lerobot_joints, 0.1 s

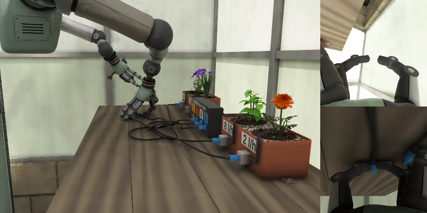R joints 68 10 -88 78 -72 -9 -35, 483 66 821, -10 26 -96, -99 -14 7, 6, tips 0 -13 127, 23 97 134, 0 11 130, -23 87 140. L joints 95 76 -116 119 -40 -38 38, 565 399 943, 64 11 -76, -18 98 -1, 15, tips 0 17 129, 23 -103 129, 0 -15 131, -23 -103 129. Torso joints 774. Base. Camera -4 -1048 1099, 46 87 -19, 89 -46 0
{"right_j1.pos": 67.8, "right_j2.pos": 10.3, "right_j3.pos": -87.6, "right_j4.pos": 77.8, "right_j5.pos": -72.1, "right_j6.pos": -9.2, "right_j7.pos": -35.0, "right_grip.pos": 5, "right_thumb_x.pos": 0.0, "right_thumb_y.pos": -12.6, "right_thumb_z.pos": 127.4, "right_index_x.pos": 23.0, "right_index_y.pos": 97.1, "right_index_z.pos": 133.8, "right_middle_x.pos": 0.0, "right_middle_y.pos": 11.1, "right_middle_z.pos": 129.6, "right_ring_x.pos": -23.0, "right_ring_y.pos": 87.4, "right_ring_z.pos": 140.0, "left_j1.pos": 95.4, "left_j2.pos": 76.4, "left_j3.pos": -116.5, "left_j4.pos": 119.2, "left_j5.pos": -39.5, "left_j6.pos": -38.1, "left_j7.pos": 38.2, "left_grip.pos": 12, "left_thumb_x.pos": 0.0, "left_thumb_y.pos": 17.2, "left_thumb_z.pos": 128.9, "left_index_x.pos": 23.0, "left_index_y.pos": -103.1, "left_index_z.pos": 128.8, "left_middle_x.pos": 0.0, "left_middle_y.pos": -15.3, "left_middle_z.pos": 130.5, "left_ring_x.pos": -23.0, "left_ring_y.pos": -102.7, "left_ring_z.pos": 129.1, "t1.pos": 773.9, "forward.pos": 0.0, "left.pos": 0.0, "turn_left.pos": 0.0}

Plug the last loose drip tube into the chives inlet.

{"right_j1.pos": 67.6, "right_j2.pos": 10.7, "right_j3.pos": -87.6, "right_j4.pos": 78.3, "right_j5.pos": -71.3, "right_j6.pos": -9.8, "right_j7.pos": -35.2, "right_grip.pos": 0, "right_thumb_x.pos": 0.0, "right_thumb_y.pos": 9.6, "right_thumb_z.pos": 110.1, "right_index_x.pos": 23.0, "right_index_y.pos": 106.1, "right_index_z.pos": 125.8, "right_middle_x.pos": 0.0, "right_middle_y.pos": -23.2, "right_middle_z.pos": 98.9, "right_ring_x.pos": -23.0, "right_ring_y.pos": 103.7, "right_ring_z.pos": 128.3, "left_j1.pos": 95.4, "left_j2.pos": 76.4, "left_j3.pos": -116.5, "left_j4.pos": 119.2, "left_j5.pos": -39.6, "left_j6.pos": -38.0, "left_j7.pos": 38.3, "left_grip.pos": 12, "left_thumb_x.pos": 0.0, "left_thumb_y.pos": 17.1, "left_thumb_z.pos": 129.1, "left_index_x.pos": 23.0, "left_index_y.pos": -102.9, "left_index_z.pos": 128.9, "left_middle_x.pos": 0.0, "left_middle_y.pos": -15.1, "left_middle_z.pos": 130.3, "left_ring_x.pos": -23.0, "left_ring_y.pos": -102.7, "left_ring_z.pos": 129.2, "t1.pos": 773.6, "forward.pos": 0.0, "left.pos": 0.0, "turn_left.pos": 0.0}
